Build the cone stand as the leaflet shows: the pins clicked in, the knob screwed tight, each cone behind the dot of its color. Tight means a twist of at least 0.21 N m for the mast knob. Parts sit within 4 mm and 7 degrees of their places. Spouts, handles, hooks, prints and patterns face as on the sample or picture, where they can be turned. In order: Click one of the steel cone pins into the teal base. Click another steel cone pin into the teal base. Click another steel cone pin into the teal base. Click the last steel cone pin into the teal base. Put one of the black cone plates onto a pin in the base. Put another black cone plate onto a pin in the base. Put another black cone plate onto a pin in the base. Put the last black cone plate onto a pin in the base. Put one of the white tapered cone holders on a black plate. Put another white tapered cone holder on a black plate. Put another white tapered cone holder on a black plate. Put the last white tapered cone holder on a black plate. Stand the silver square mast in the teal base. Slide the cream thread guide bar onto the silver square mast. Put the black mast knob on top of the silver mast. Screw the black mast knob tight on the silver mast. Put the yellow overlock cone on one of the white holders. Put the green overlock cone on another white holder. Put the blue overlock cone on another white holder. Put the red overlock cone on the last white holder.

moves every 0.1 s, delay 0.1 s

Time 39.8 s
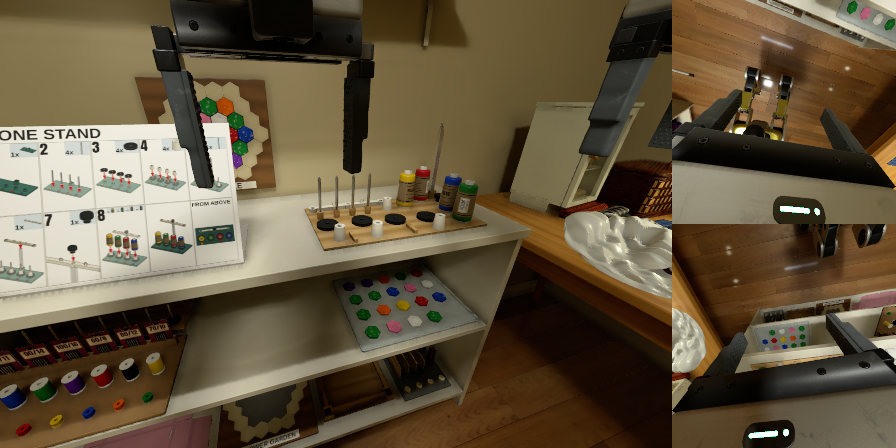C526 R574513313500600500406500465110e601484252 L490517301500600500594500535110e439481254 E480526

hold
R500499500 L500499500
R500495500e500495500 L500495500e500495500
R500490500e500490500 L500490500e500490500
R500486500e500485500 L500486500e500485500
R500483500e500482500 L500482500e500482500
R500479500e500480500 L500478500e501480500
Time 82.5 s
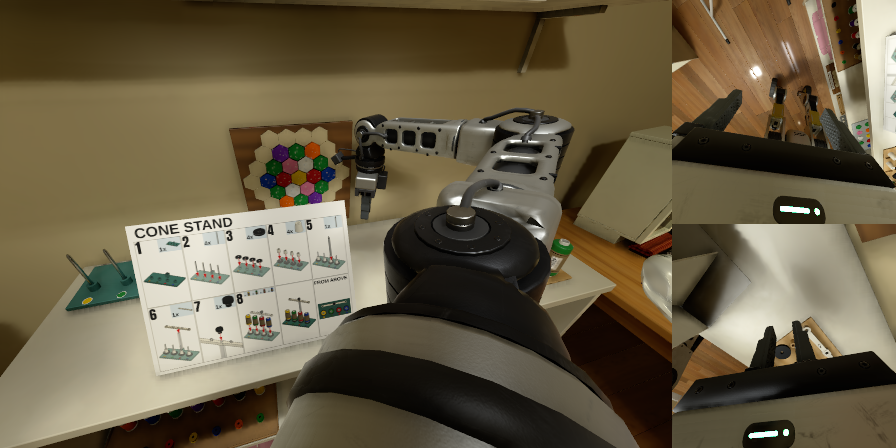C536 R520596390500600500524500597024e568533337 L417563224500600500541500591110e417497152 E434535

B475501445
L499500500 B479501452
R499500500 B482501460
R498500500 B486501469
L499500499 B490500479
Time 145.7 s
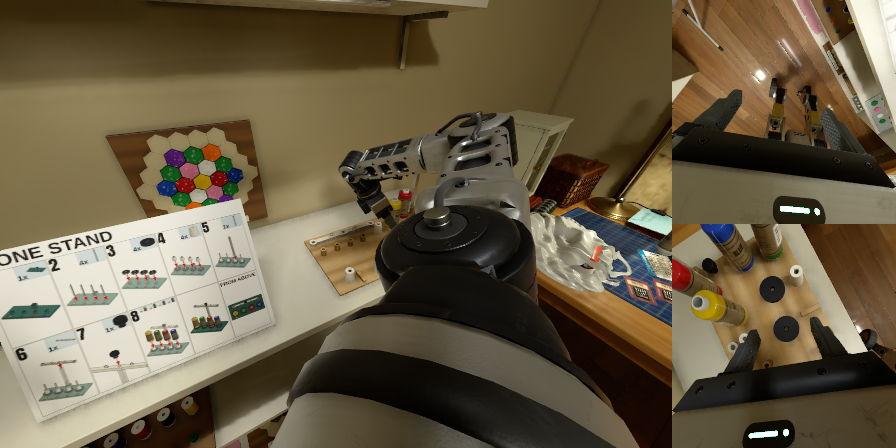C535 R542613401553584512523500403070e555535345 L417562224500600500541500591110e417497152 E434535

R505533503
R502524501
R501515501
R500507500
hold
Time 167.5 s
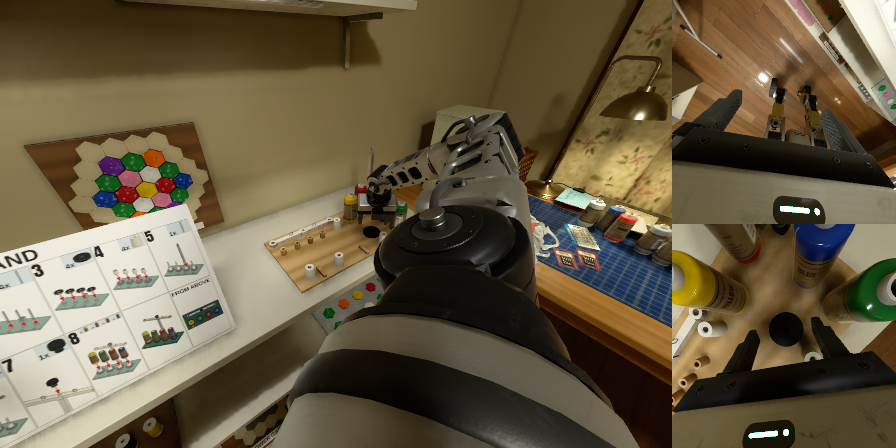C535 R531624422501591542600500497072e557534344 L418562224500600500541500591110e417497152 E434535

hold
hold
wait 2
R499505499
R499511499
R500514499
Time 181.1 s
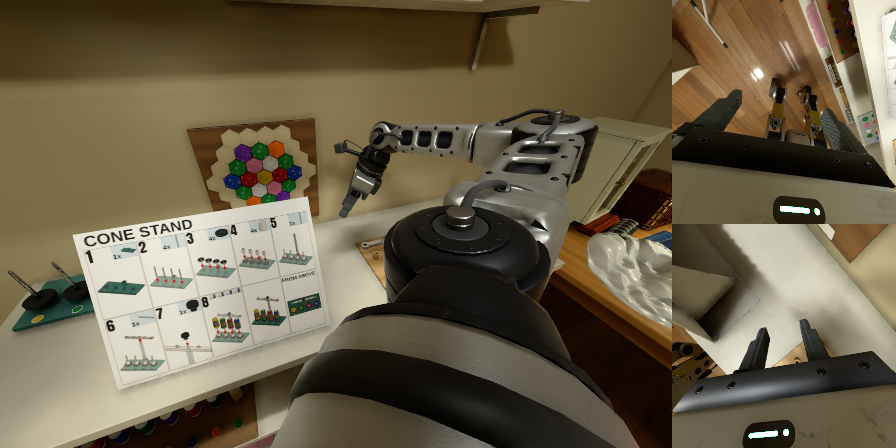C536 R506594393458590507517500599043e577532330 L418562224500600500541500591110e418497154 E434535

B470502442
L499500500 B474501449
B478501458
R499500500 B483501467
L499500499 B489500478
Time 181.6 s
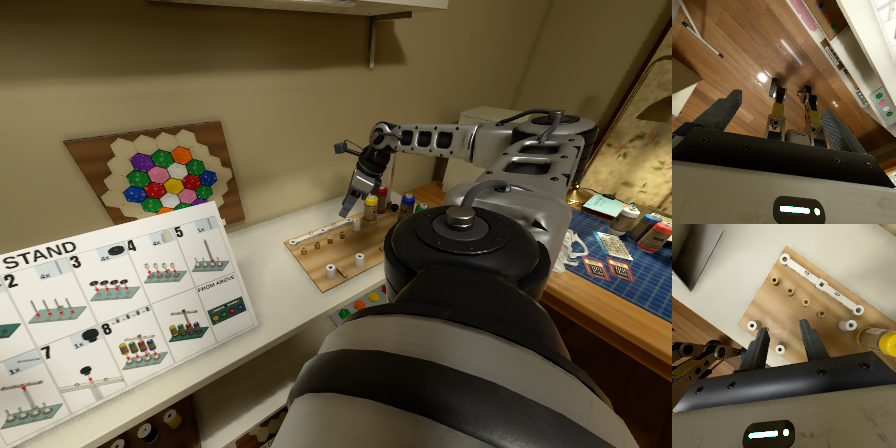C536 R505594393458590507517500599043e574532332 L418561224500600500541500591110e417497153 E434535

R498500500 B495500489
R497501500
hold
hold
hold
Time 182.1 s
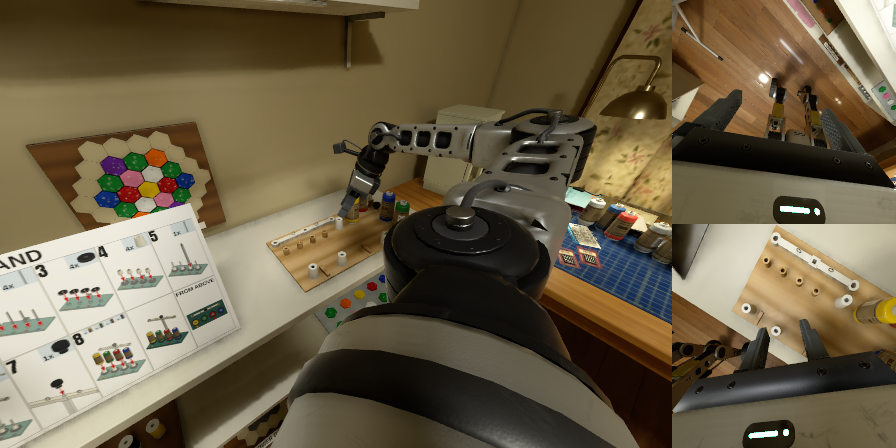C535 R505594393458590507517500599043e572532333 L418562224500600500541500591110e418497152 E434535

hold
R500507498
R500516495
R500524492500499500500
R500529491
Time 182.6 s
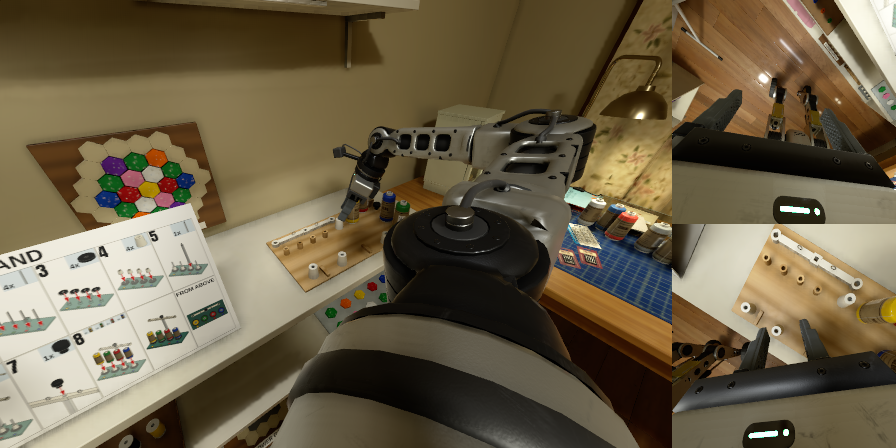C535 R505598391458590507516500599043e572532333 L418562224500600500541500591110e418497152 E434535

R500531490
R500532490500499500500
R500531490
R500528491
R500522493e497504503
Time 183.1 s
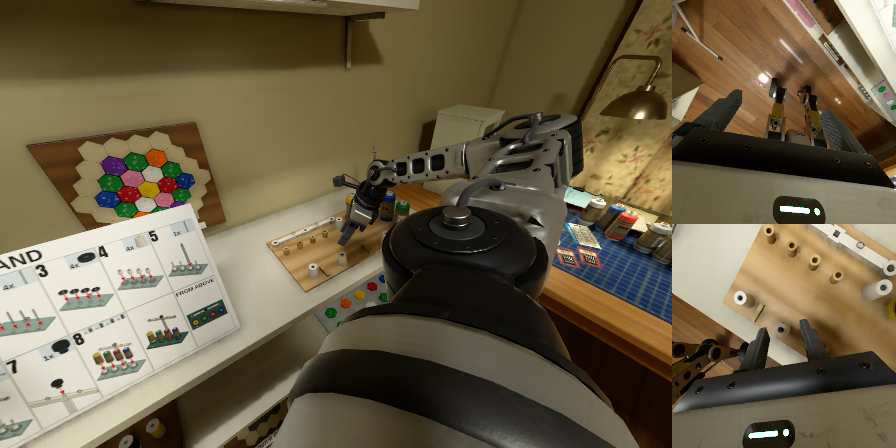C535 R505616386458591506515500599043e570533335 L418562224500600500541500591110e418497152 E434535

R500515495e498504502
R500507498e499502501
Re500500500
R500500500500499499500
hold
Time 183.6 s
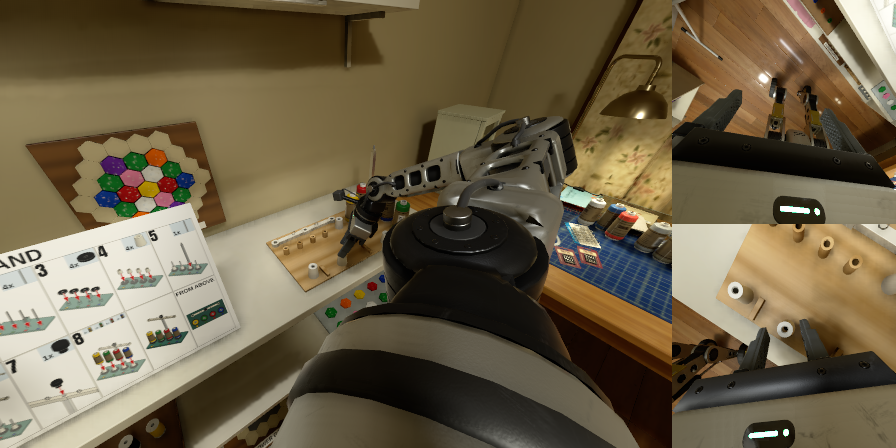C535 R505621384458590506515500599043e570534335 L418561224500600500541500591110e418497152 E434535

R500500500500500500500
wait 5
R499500500
hold
hold
hold
R499506500
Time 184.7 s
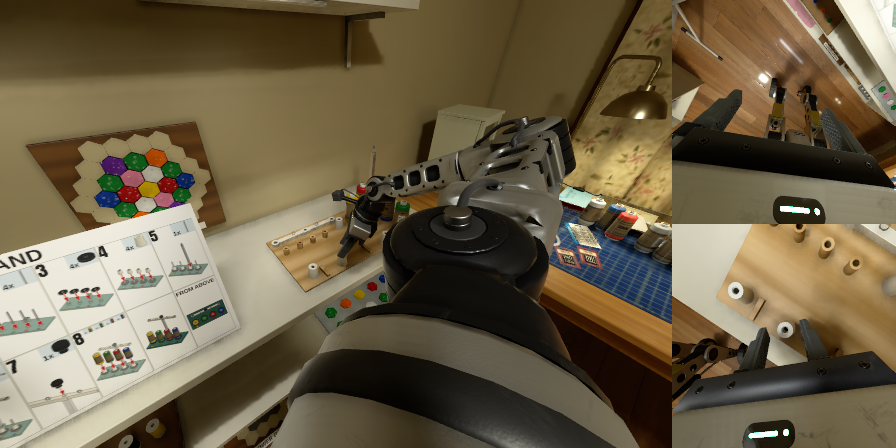C535 R505621384458591506514500599043e569534336 L418561224500600500541500591110e418497152 E434535

R499513500
R499515501
R499515500
R499512500
R500509500
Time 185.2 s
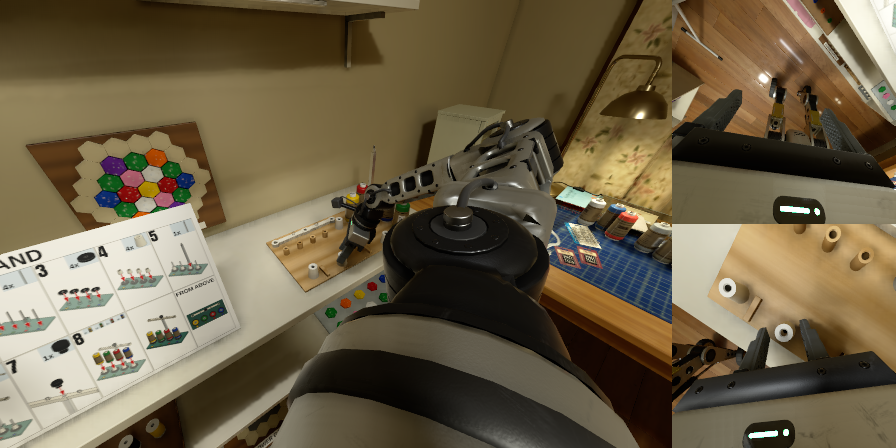C535 R504628384458591506514500599043e566535338 L418561224500600500541500591110e418497152 E434535

hold
hold
hold
R501500500500500500460
R501500500500500500460
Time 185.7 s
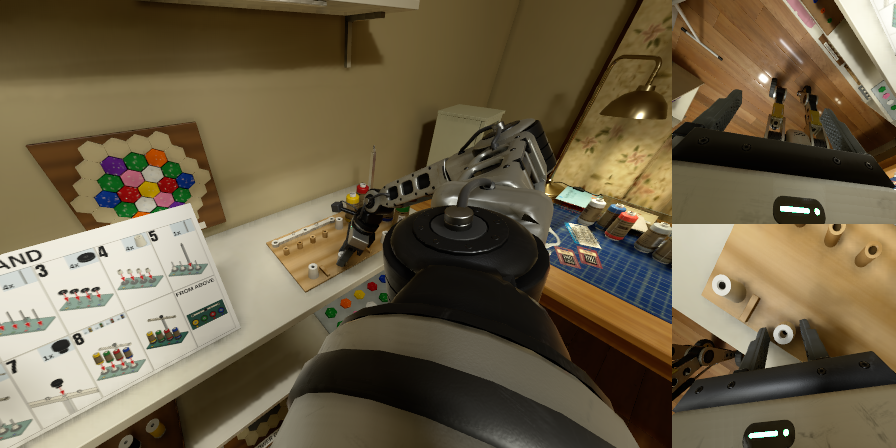C535 R504630384458591506514500599041e565535339 L418561224500600500541500591110e418497152 E434535

R500500500500500500473
hold
hold
hold
R500492500
R499483500
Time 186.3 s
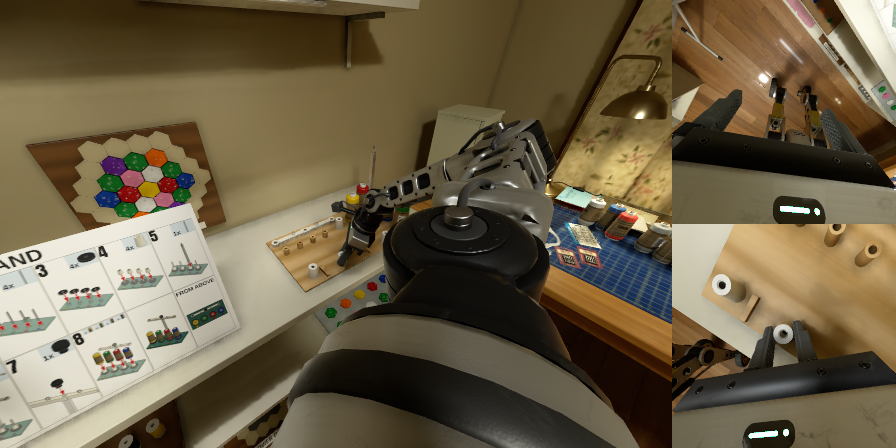C535 R504628384458591506514500599026e566535338 L418561224500600500541500591110e418497152 E434535

R497472501
R494463501500499500500e511496491
R489458502e508498493
R484457504500499500500
R480459504500498500500
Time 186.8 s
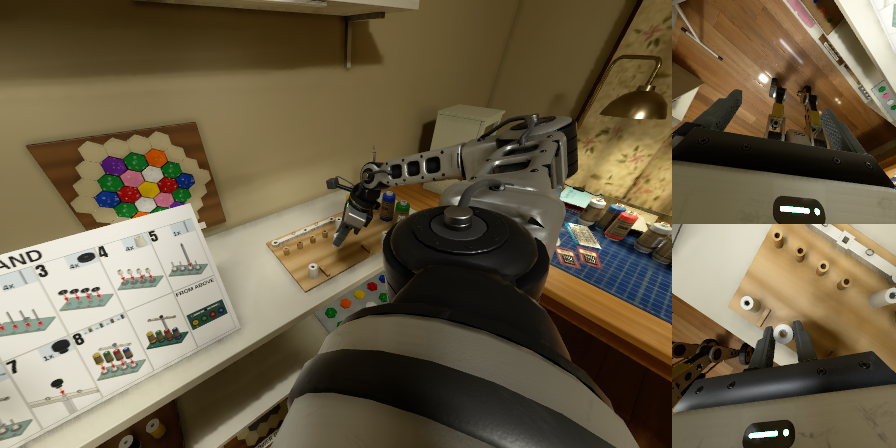C535 R499608385458591506513500599026e570533335 L418561224500600500541500591110e417497152 E434535

R477460504500497500500
R475461505500497500500
R474463506500498500500
R475468506500498500500
R479473505500498500500
